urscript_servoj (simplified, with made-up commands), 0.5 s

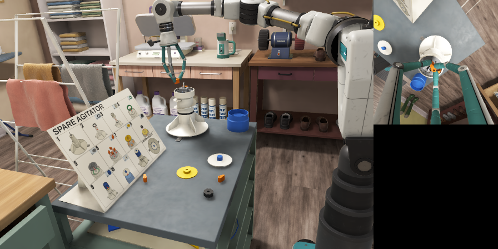R joints 112 36 -111 45 -71 98 -99, 689 -329 249, -10 3 -99, 26 -96 -5, 14, tips 0 -19 200, 0 1 199, -18 10 199. Torso joints 284. Base. Camera 214 843 586, 32 -86 -41, -95 -32 -7
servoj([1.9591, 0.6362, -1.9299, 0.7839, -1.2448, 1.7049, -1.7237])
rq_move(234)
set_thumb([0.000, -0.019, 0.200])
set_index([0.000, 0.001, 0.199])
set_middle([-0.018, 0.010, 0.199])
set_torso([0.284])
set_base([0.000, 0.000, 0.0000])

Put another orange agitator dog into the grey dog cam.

servoj([1.9394, 0.6456, -1.9279, 0.8033, -1.2506, 1.6791, -1.7143])
rq_move(255)
set_thumb([0.000, -0.014, 0.198])
set_index([-0.002, 0.000, 0.198])
set_middle([-0.012, 0.005, 0.197])
